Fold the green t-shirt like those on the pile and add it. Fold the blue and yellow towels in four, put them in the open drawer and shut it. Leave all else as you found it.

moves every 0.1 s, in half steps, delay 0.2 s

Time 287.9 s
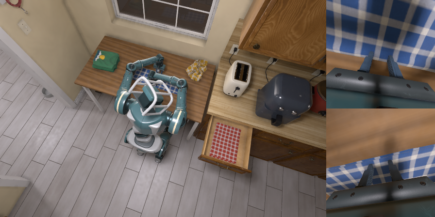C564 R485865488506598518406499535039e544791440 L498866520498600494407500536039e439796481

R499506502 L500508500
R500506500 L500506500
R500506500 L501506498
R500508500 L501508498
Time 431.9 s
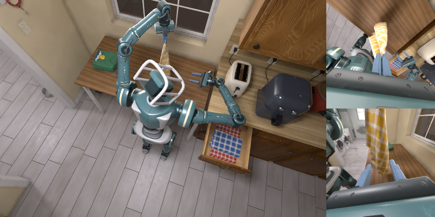C564 R558775448409520536533483593048e626761355 L508709468504600493597497523002e448689437

L500500500501464502500
L499500502501466502500
L501500502501466502500e501500498
L502500501501466502500
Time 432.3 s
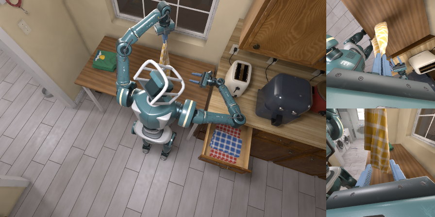C564 R558775448409520536533483593048e626761355 L508709468504600495588498548002e448688436

L499500502501464502500e497502503
L499500502501464502500
L499500502501466502500
L502500501501466502500
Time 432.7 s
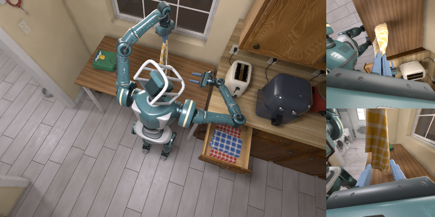C564 R558775448409520536533483593048e626761355 L508709468504600498573499569002e448688436

L502500501502466501500e499500498
L500500500502466501500
L499500502502466501500
L501498502502466501500e501498498
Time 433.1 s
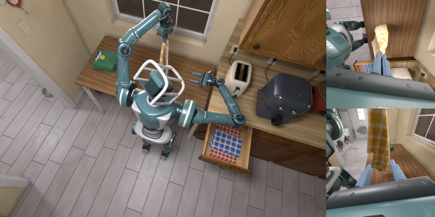C564 R558775448409520536533483593048e626761355 L509709468503600500553499585002e448688435

L502500501502466501500
L499500502502468501500e498504506
L499500502502466501500
L499500502500466500500
